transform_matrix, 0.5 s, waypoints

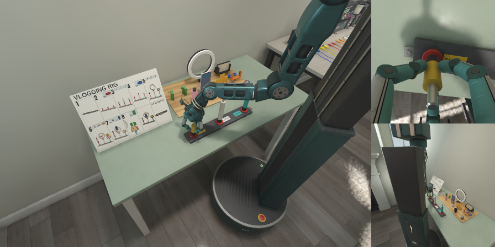R 417 40 67, -1 1 -100, -91 -41 1, 22, tips 0 -19 152, 16 9 151, -17 10 152. Base. Camera 303 674 846, 16 -64 -76, -97 -24 0
matrix: 0.414 -0.910 -0.014 0.417 -0.910 -0.414 0.008 0.040 -0.013 0.010 -1.000 0.067; gripper: 0.022; thumb: 0.000 -0.019 0.152; index: 0.016 0.009 0.151; middle: -0.017 0.010 0.152
base: 0.000 0.000 0.000

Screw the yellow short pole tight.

matrix: 0.273 -0.962 0.001 0.418 -0.962 -0.273 0.004 0.041 -0.004 -0.002 -1.000 0.067; gripper: 0.037; thumb: 0.000 -0.028 0.152; index: 0.023 0.013 0.152; middle: -0.023 0.013 0.152
base: 0.000 0.000 0.001
